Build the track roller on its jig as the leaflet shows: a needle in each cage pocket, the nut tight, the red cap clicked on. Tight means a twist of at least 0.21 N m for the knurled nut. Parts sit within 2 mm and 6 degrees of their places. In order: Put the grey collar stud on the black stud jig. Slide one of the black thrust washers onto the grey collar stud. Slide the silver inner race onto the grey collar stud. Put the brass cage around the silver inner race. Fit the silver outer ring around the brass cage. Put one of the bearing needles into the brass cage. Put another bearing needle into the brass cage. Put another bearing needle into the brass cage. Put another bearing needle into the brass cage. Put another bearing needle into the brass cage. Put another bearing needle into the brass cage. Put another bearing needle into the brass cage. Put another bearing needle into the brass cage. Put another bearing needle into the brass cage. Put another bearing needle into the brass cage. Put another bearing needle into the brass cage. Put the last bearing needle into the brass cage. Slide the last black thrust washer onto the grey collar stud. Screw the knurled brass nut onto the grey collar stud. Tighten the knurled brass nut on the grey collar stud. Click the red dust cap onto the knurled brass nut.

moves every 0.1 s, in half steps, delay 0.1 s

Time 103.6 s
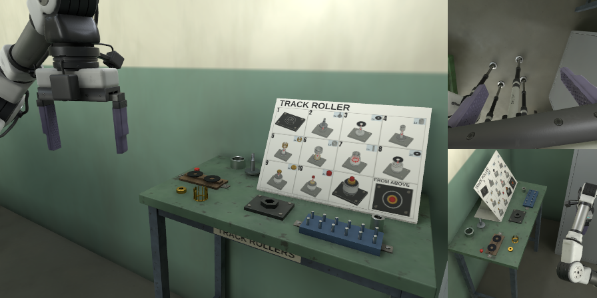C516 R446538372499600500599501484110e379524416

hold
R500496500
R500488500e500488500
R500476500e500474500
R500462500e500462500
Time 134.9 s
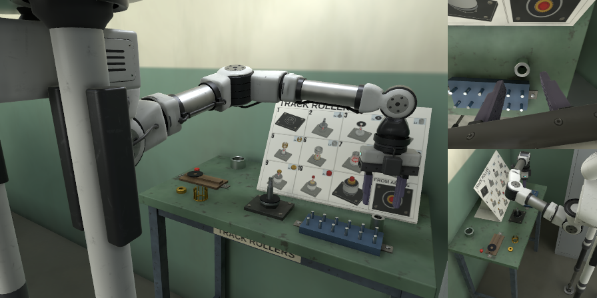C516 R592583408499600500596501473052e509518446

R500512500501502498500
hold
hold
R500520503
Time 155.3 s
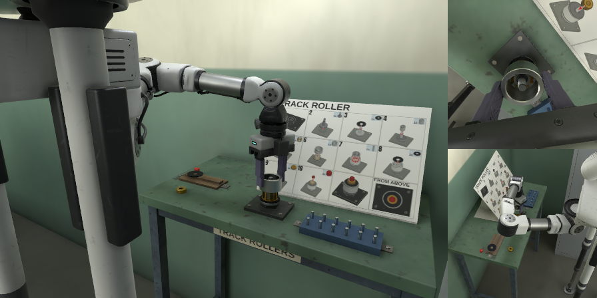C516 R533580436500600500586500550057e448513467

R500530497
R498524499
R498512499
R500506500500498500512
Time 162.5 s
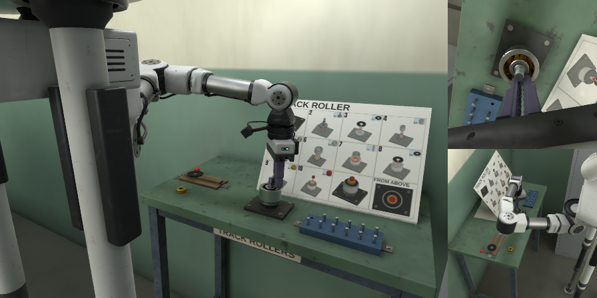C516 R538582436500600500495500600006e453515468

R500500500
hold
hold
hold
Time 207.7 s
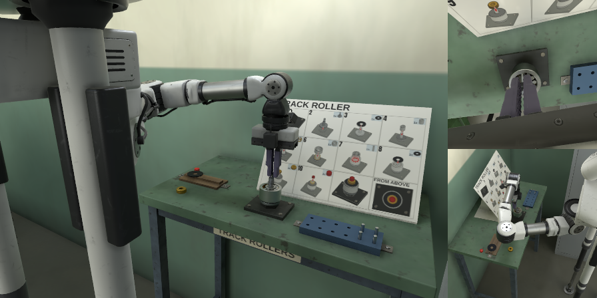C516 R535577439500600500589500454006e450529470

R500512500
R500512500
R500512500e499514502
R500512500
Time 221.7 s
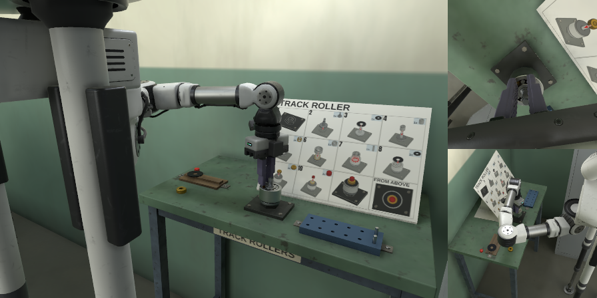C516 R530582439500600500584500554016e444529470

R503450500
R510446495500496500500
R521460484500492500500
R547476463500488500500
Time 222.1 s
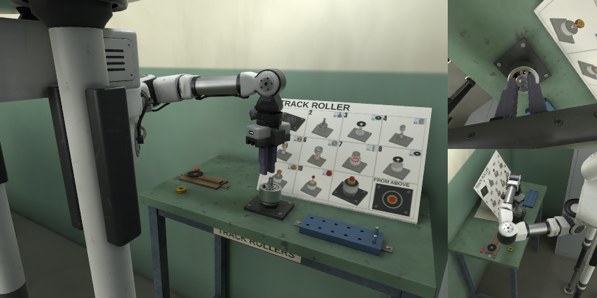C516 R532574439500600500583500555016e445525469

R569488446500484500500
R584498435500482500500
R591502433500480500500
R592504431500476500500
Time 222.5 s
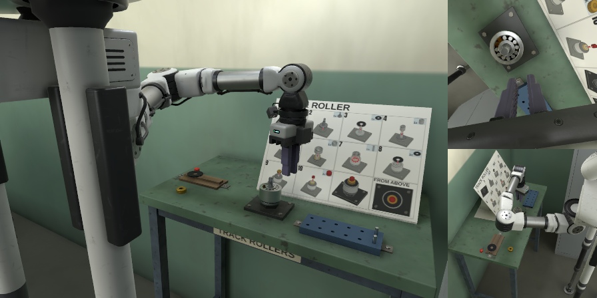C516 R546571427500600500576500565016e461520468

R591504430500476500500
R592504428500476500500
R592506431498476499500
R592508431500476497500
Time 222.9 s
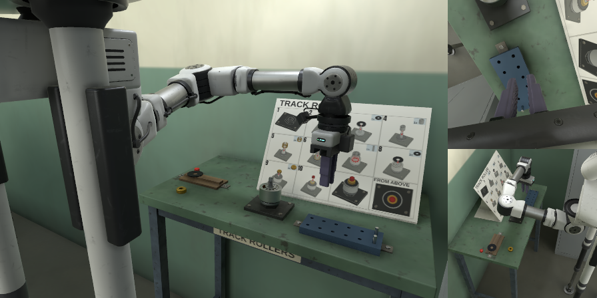C516 R564572413499600500564501577016e484518462

R588516433501478498500
R580536439501480498500e585524449
R564556452498482499500e566534459
R539564473498486499500e536536478
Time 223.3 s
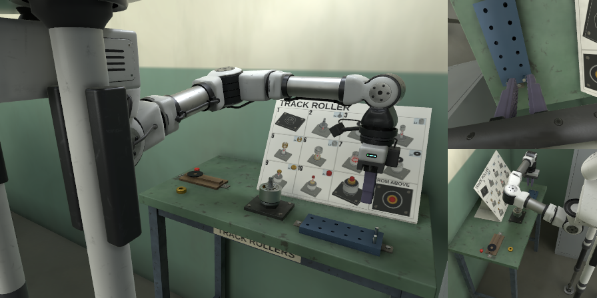C516 R581577399499600500552500586016e504519451

R517558489500490497500
R503536497
R500514500
R499502502500500500500
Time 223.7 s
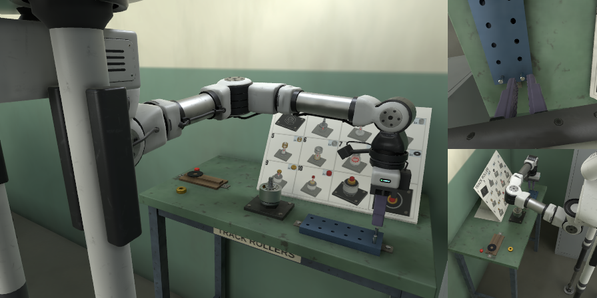C516 R585587397500600500546500589016e509525448

hold
R500502500
R500516500
R501530498500500500484
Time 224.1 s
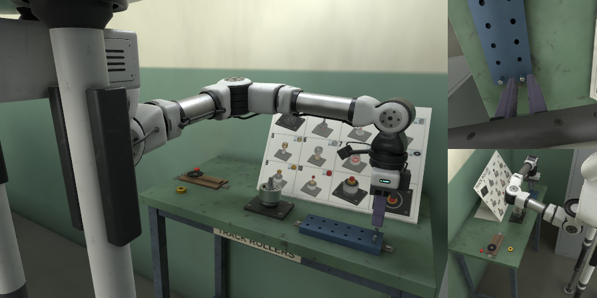C516 R585587397500600500546500589016e509525448

R501526498
R500510500
hold
R500500500
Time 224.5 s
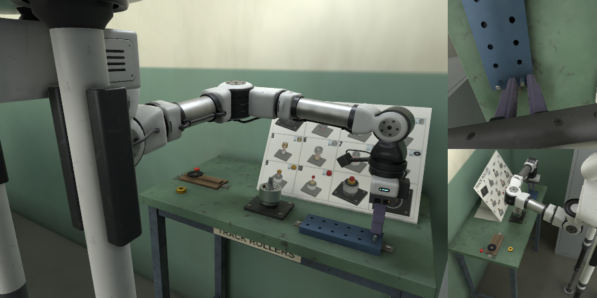C516 R585591397500600500546500589016e510527448

hold
hold
hold
hold
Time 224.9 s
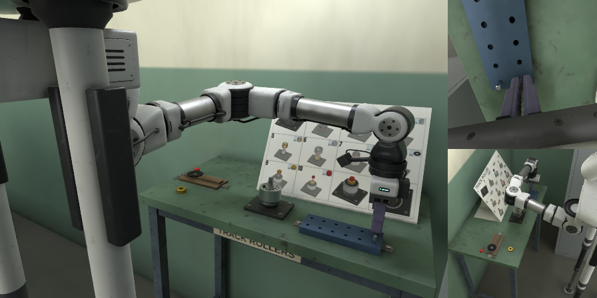C516 R585591397500600500546500589005e510527448

hold
R500476500
R499448502
R495420503
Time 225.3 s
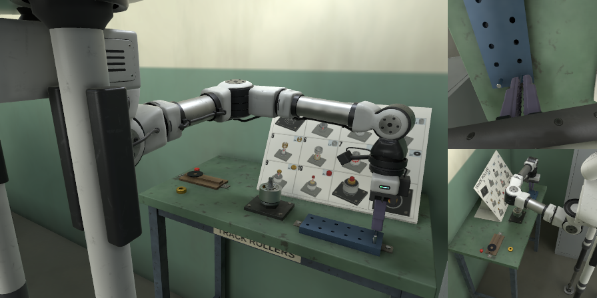C516 R585588397500600500546500589005e509526448

R488410508
R468414523
R447430539
R426456553
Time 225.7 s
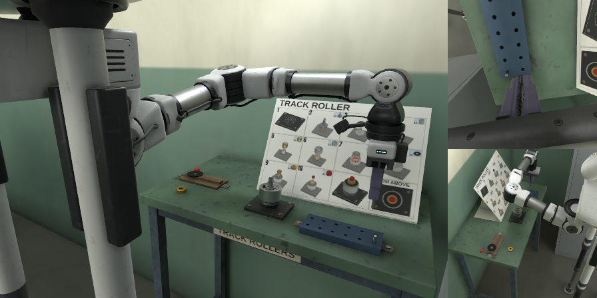C516 R581571400500600500546500589005e506518449

R416478560
R413494563
R412498564
R410500563
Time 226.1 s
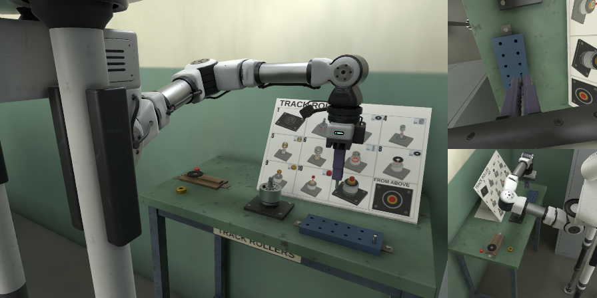C516 R564567412500600500546500589005e489514459

R410500563
R410500563e395512529
R410500563e391516523
R412504561
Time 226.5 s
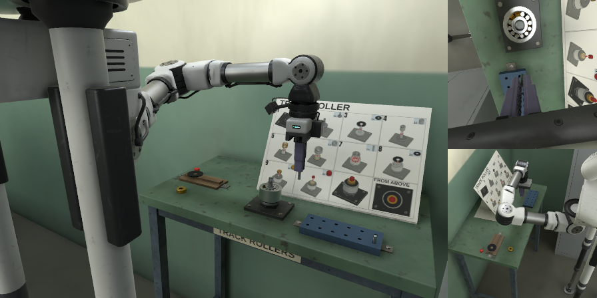C516 R546566425500600500546500589005e467515466

R417508558
R434516547
R457524532
R479536516
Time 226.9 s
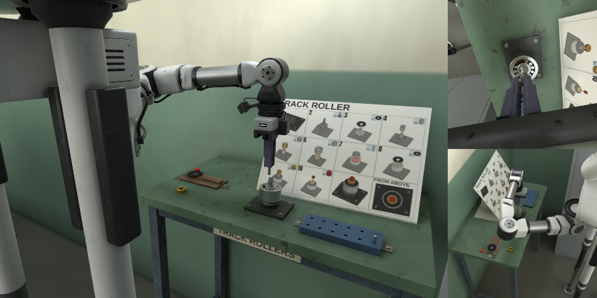C516 R532568435500600500546500589005e447519468

R493540505
R500530500
hold
hold
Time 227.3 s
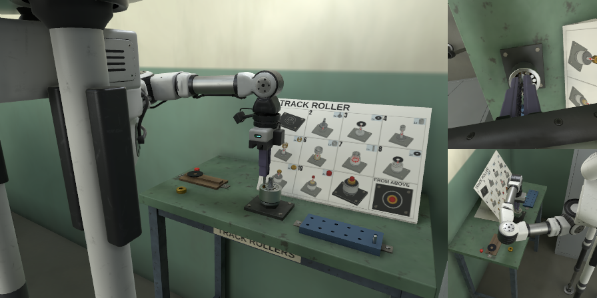C516 R529575438500600500546501589005e443522469

hold
R500502500
R500506500
R498510499
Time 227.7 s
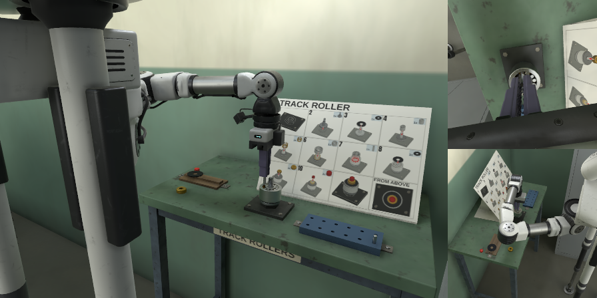C516 R529576437500600500546500589005e443522469

R497512500
R499512502
R502512501
R501512498
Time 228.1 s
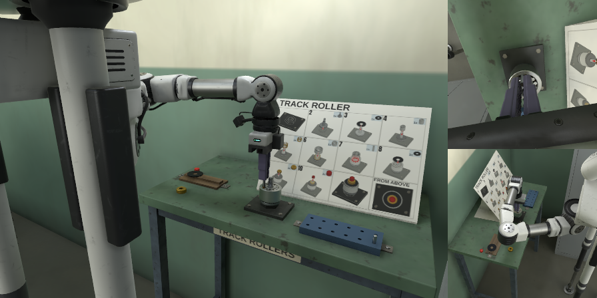C516 R529578438500600500546500589005e443523469

R500512500
R500512500
R500512500
R500512500501500498500
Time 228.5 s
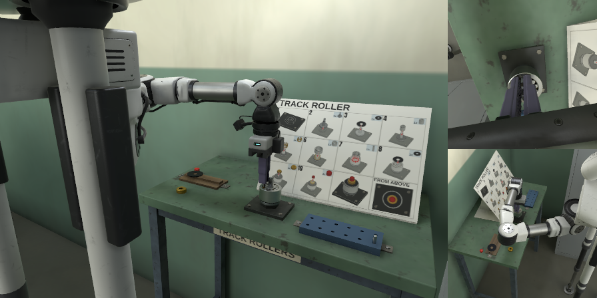C516 R529580438500600500546500589006e443525469

R500508500
R500504500500500500510
hold
hold
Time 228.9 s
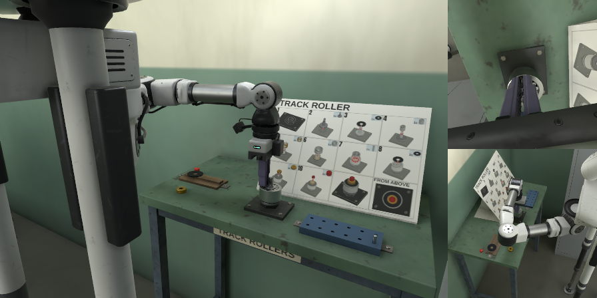C516 R529582437500600500546500589006e443525469

hold
hold
hold
R500474500
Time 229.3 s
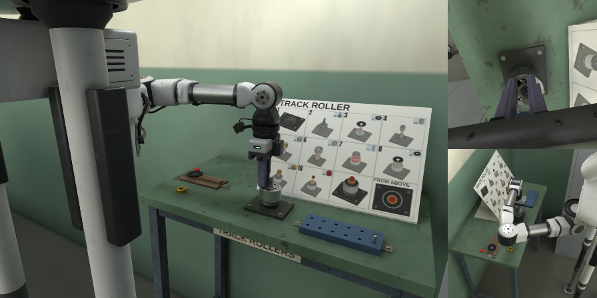C516 R529582437500600500546500589016e443525469

R501450498
R509444492500496500500
R521458481500492500500
R545476459500488500500
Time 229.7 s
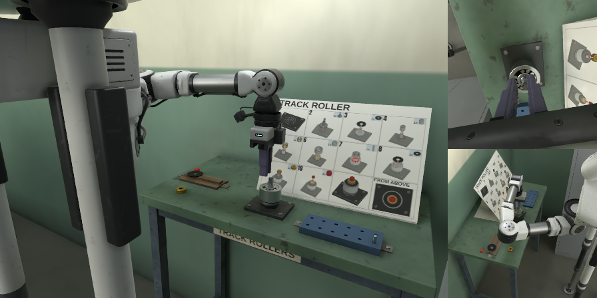C516 R529574437500600500545500589016e444521469

R567490439500484500500
R580498424500482500500e610486491
R584502422500478500500e615494485
R585504420500476500500e614490476
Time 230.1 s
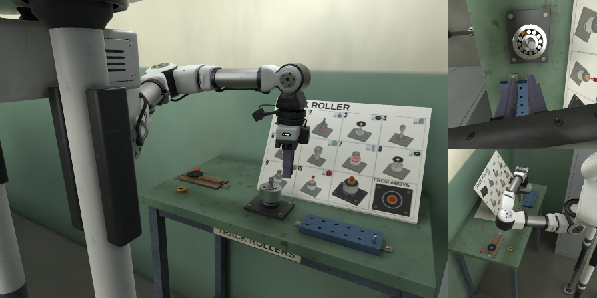C516 R544571423500600500534500594016e460517468

R585506420500476500500
R585504420498476499500
R585506420498476499500
R587508422498476499500
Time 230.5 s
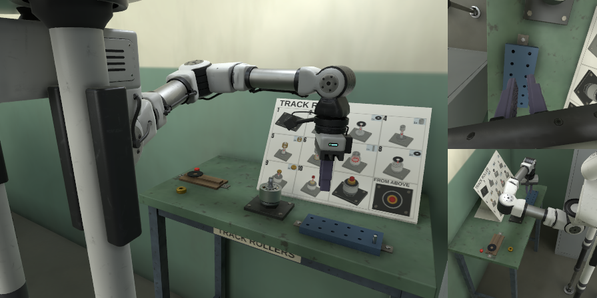C516 R561572407499600500517500599016e484515461

R583514423501478498500
R574534431501480498500
R560554444500482497500
R538564467498486499500
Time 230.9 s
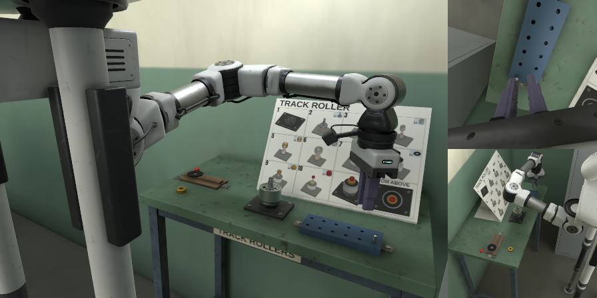C516 R577577392499600501501499600016e504515450

R517560486498490499500
R504538498
hold
hold
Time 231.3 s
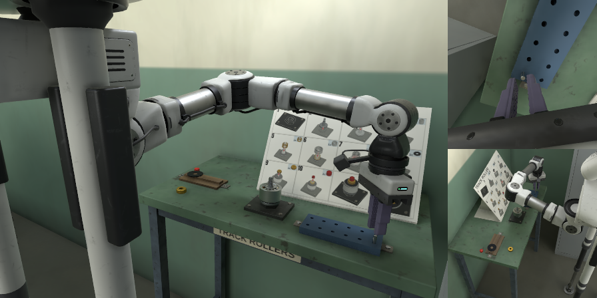C516 R580587389500600500495500600016e510521446

hold
R499510502
R499520502
R498524499
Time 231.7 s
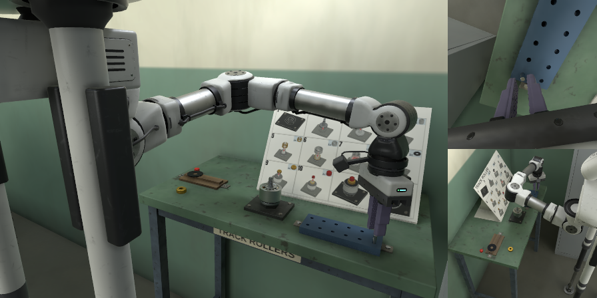C516 R580588389500600500495500600016e510521446

R500520500
R500512500
hold
hold
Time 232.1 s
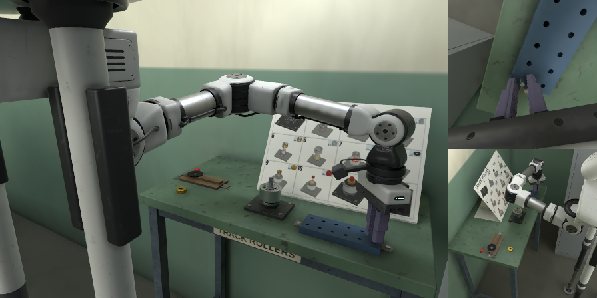C516 R580591389500600500496500600016e510523447

R500500500500500500484
hold
hold
hold
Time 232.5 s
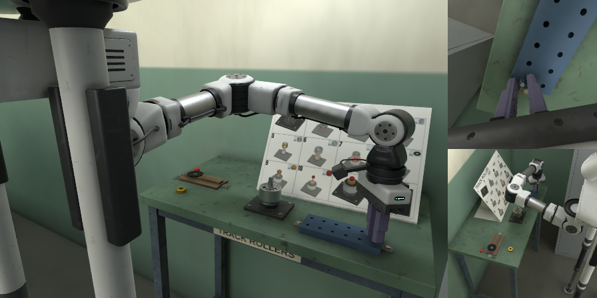C516 R580591389500600500495500600016e510523447

hold
hold
hold
hold
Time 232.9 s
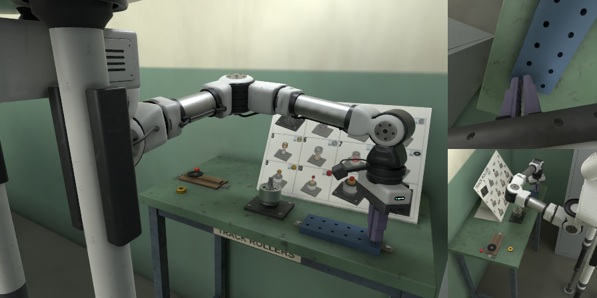C516 R580591389500600500495500600006e510523447

hold
hold
R500474500
R500448500
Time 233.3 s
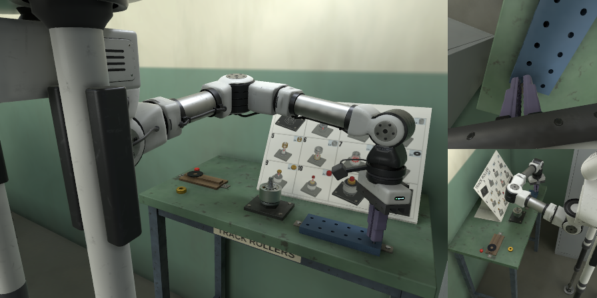C516 R580591389500600500495500600006e510523447

R496420502
R489410509
R471414525
R450430544e446472533
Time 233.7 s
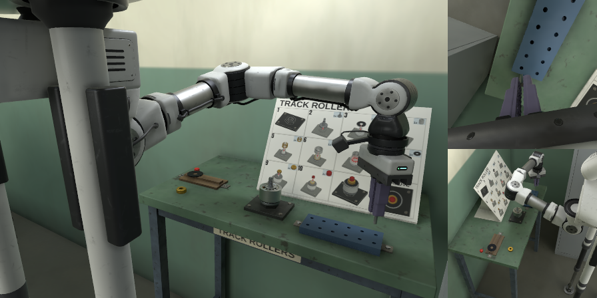C516 R579575390500600500496500600006e508516447

R433456558
R424478569
R418492572
R418496572502500501500
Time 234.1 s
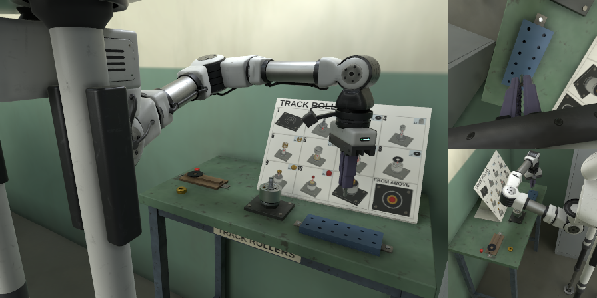C516 R565567402500600500496500600006e493511455

R418500572
R418500572
R415500573
R417500571
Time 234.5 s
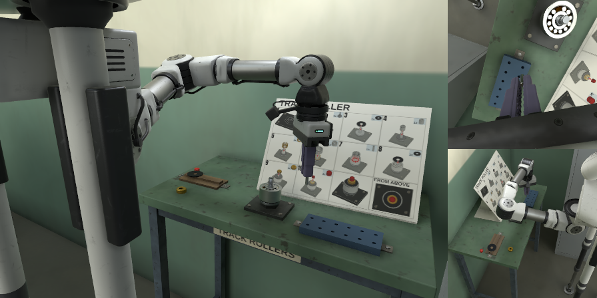C516 R548566417500600500496500600006e473511464

R419504571
R423508566
R439516553e422524505
R459524536
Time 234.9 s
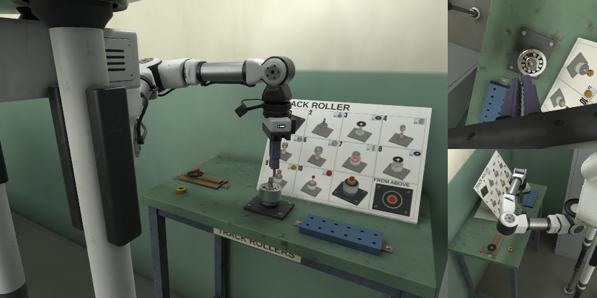C516 R532568432500600500496500600006e450514467

R480536517
R493540505
R500530500
hold
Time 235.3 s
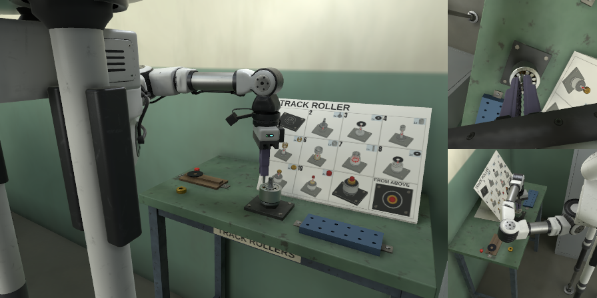C516 R528575435500600500496500600006e443519468

hold
hold
R500502500
R499506502
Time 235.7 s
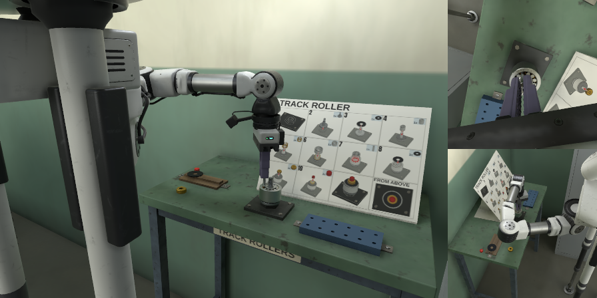C516 R528575435500600500496500600006e443519468

R499510502
R500512500
R500512500
R500512500
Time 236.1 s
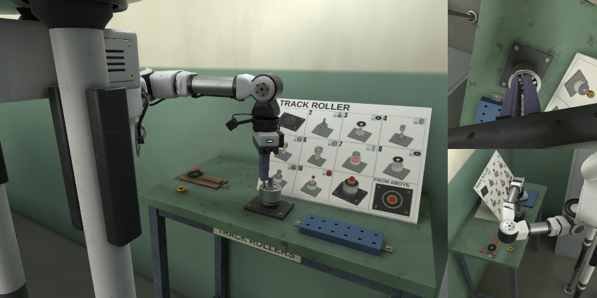C516 R528577435500600500496500600006e443520468

R500512500
R500514500
R500512500
R500512500
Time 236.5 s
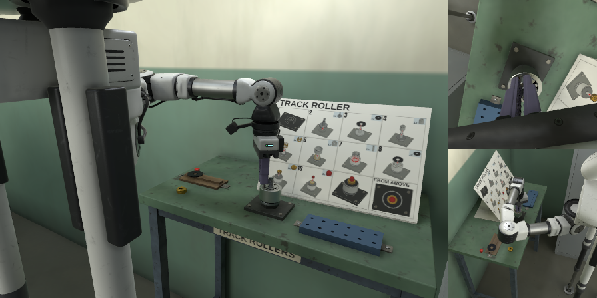C516 R528580435500600500496500600006e443521469

R501512498
hold
R500504500500500500510
hold
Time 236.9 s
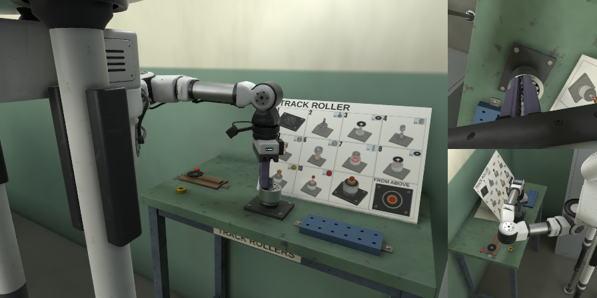C516 R528582435500600500496500600006e444522469

hold
hold
hold
hold
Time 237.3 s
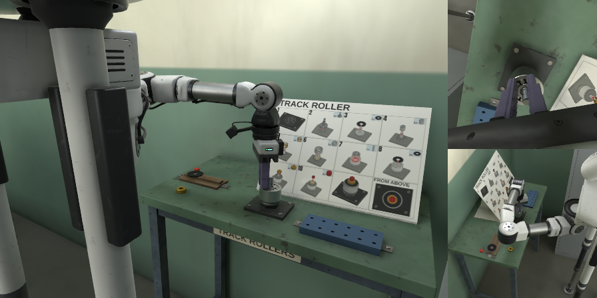C516 R528582435500600500496500600016e444522469

hold
hold
R499478502500496500540
R495460506500490500540
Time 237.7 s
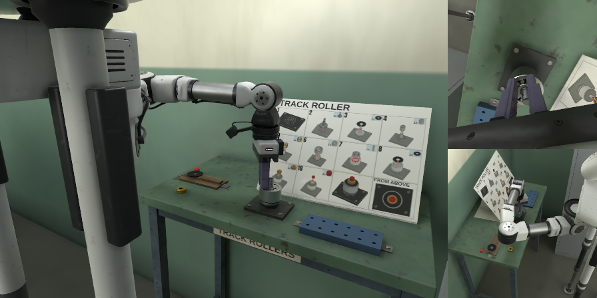C516 R528582435500600500496500600016e443522469

R479456522500476500540
R464466540500462500540
R449478554500450500540
R444488560500442500540
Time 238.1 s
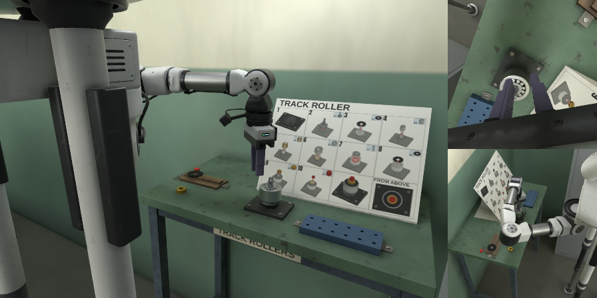C516 R523574441500600500476500597033e438518467

R440496562500436500538
R440498565500432500500
R440500565500428500500
R442500563500424500500e435496474
